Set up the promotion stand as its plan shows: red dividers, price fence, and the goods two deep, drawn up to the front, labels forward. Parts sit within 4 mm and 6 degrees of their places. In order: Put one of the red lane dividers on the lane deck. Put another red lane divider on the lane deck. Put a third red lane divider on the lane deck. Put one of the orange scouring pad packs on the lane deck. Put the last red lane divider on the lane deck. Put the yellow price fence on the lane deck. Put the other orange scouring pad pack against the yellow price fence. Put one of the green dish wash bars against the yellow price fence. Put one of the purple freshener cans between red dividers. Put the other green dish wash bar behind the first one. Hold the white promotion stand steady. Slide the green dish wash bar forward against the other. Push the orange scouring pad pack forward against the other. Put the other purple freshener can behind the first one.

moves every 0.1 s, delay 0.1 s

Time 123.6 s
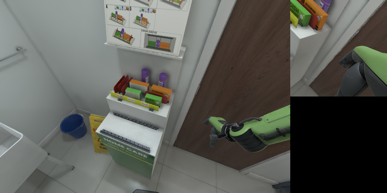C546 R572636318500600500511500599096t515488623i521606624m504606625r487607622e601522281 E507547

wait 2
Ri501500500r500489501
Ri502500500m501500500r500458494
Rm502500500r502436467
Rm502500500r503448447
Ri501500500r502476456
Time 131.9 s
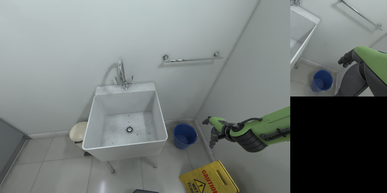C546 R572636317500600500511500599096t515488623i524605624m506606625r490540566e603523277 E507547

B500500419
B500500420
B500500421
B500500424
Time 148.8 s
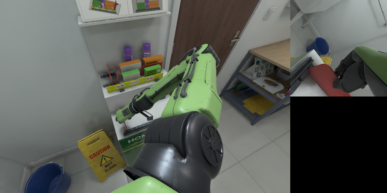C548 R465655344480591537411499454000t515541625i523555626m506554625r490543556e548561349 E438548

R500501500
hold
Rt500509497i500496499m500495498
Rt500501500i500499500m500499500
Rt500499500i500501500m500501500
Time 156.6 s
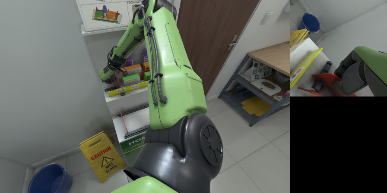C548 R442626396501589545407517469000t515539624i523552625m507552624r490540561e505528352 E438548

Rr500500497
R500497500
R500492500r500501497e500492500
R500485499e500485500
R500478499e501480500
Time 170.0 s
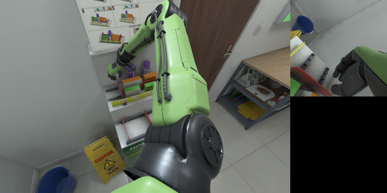C548 R451625405499589545405513470015t515532625i523562625m506562625r490540566e513532354 E438548

R499524500e500522500
R499523500e500522500
R499524500e500522500
R499523501e500522500
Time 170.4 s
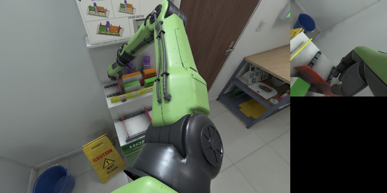C548 R451626405499589545405514471015t515532625i523562625m506562625r490540566e513532354 E438548

R499523501e500522500
R499522501e500522500
R499521500e501522500
R499518500e502521500
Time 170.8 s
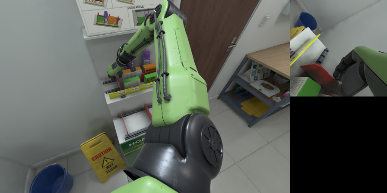C548 R451626405499589545405513470015t515532625i523562625m506562625r490540566e513531354 E438548

R499512501e502515500
hold
R500500499
hold
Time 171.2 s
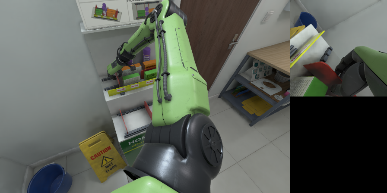C548 R451624406498590544405513470015t515532625i523562625m506562625r490540566e513532354 E438548

hold
hold
Rt500505500i500496500m500495500
hold
Rt500505500i500495500m500495500
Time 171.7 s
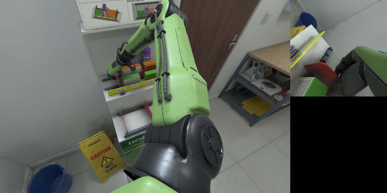C548 R451624405498590544405513470014t515532625i523561625m506561625r490540566e514532354 E438548

Rt500505500i500495500m500495500
Rt500505500i500495500m500495500
Rt500505500i500495500m500495500
Rt500502499i500499500m500499499
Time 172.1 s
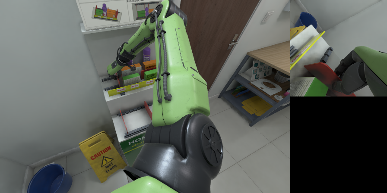C548 R451624405498590544405513470001t515538625i524554626m506554626r490540566e514532354 E438548

Rt501508497i499498499m500497498r500500499
Rt501514494i499496497m500495496r500500497
Rt501515494i499494497m499493496
Ri499492497r500500497
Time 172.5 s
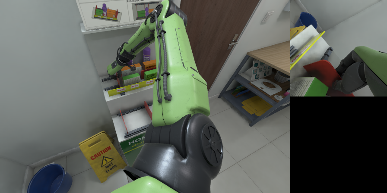C548 R451624405498590544405513470000t515541624i524554625m507554625r490540564e514532354 E438548

Rm499493497r500500497
hold
Rr500500497
hold
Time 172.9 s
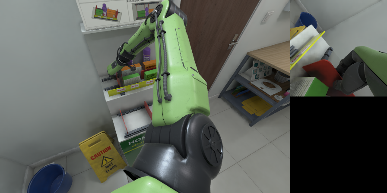C548 R451624405498590544405513470000t515540624i524554625m506554625r490540561e514532354 E438548

R500499500r500501497
R500494500e500495500
R500487499e500487500
R500480499r500501498e501481500
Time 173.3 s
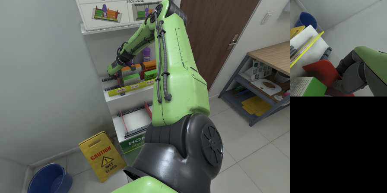C548 R451624406498590544405513470000t515540624i524553625m506554625r490541558e514533354 E438548

R501474499e502478500
R501471499e502477500
R501473499e501477500
R501477499e500478500
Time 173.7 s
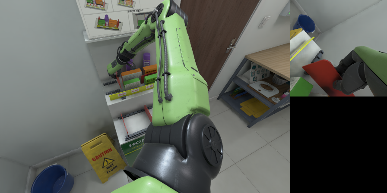C548 R451623406497590544406512469000t515540624i524553625m506554625r490542556e514532354 E438548

R501477498e500478500
R500478498e500478500
R501481498e499479500
R501489499e499486500
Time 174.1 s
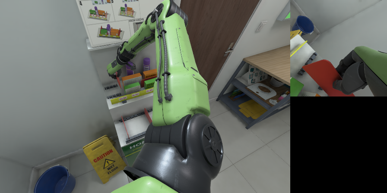C548 R451624405498590544405512470000t515540624i524553625m506554625r490542556e514532354 E438548

hold
hold
hold
hold
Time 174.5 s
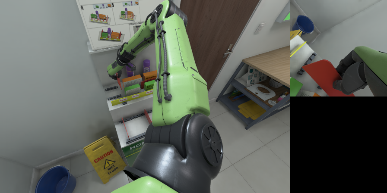C548 R451625405498590544405513470000t515540624i524553625m506554625r490542556e514532354 E438548

hold
R502503490496498500500
R504508479492496500500
R506512467488493501500t502513495i497493497m500492496r500501500
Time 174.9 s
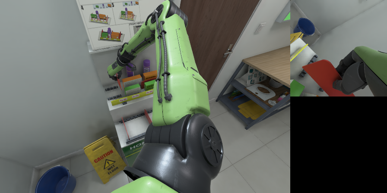C548 R452626403497591541406511468000t515540624i524553625m506554625r490542556e514532354 E438548

R507511457485491502500
R507505455484489504500
R505498458484489504500
R502491462485488505500
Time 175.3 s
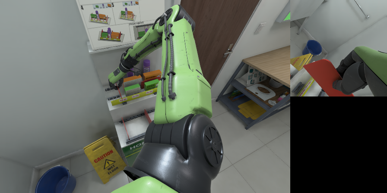C548 R454629382488598516412497452000t515540624i523554625m507553625r490543556e522536354 E438548

R500484466487487506500
R498475470488486508500
R498466474489485510500
R498456480492484512500
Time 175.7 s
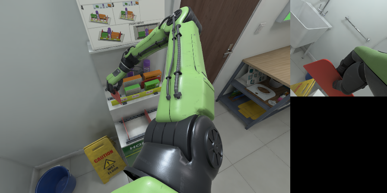C548 R453619368476597495426478437000t515540624i523554625m507553625r490543556e527536353 E438548

R499449486494483513500
R500444493497484512500
R502443499500485512500
R504447502502487511500
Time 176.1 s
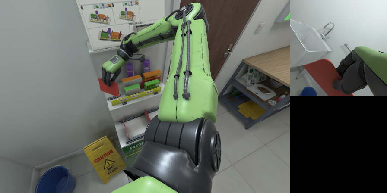C548 R452595364461590483448463423000t515540624i523554625m507553625r490543556e531532352 E438548

R506452504502490510500
R506461504503493507500
R505472503502495505500
R503485501501497503500
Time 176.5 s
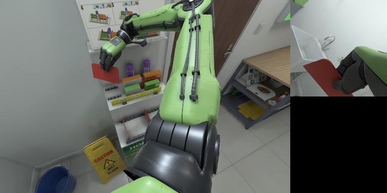C548 R454579366453586482462461416000t515540624i523554625m507553625r490543556e533529350 E438548

hold
hold
hold
B501500496
B504500483
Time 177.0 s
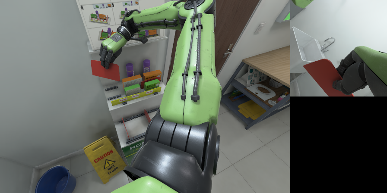C548 R455577366452586481464461415000t515540624i523554625m507553625r490543556e534528350 E438548

B507500465
R501500501 B511500450
R502499502 B513499440
B514499435
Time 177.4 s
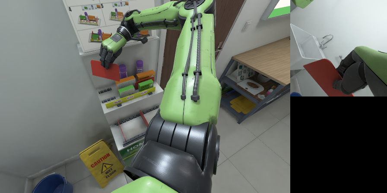C548 R455577366452586481464461415000t515540624i523554625m507553625r490543556e536528350 E438548

B513499438
B512499447
B509500460
R499500499 B505500478
